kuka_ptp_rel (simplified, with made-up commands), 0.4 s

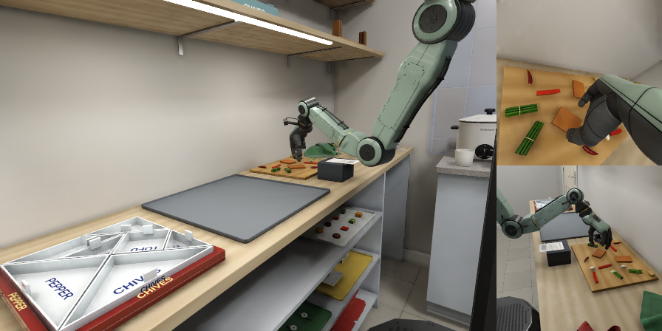R joints 16 20 102 -17 -88 24, 650 -203 71, 1 -1 -100, 72 -70 1, 36, tips 19 18 149, 20 94 150, 8 52 89, -13 48 79. Torso joints 623. Base. Camera -51 997 333, 63 -75 -21, -77 -63 -4

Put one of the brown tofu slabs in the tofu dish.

PTP_REL {A1 0.01, A2 0.06, A3 0.21, A4 0.01, A5 -0.24, A6 -0.08}
GRIP(36.6)
SET_torso({t1 -17.4})
